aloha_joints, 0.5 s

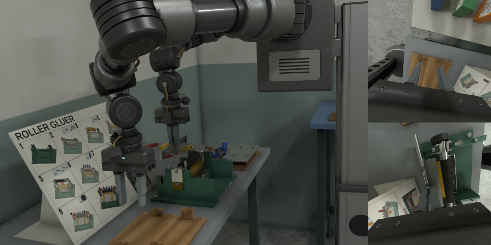R joints 87 14 -109 103 -71 -8 93, 460 -106 154, 0 0 -100, -100 8 0, 6. L joints 94 61 -121 121 -65 -12 52, 390 400 162, 0 0 -100, 100 -9 0, 38. Torso joints 864. Base. Camera -8 1212 527, 30 -93 -21, -95 -29 -7
[1.642, 1.060, -2.107, 2.108, -1.142, -0.209, 0.908, 0.35, 1.517, 0.248, -1.910, 1.806, -1.243, -0.132, 1.629, 0.05, 0.864, 0.000, 0.000, 0.000]

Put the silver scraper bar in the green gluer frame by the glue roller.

[1.648, 1.064, -2.106, 2.111, -1.147, -0.204, 0.908, 0.35, 1.448, 0.198, -1.951, 1.715, -1.187, -0.181, 1.592, 0.00, 0.861, 0.000, 0.000, 0.000]
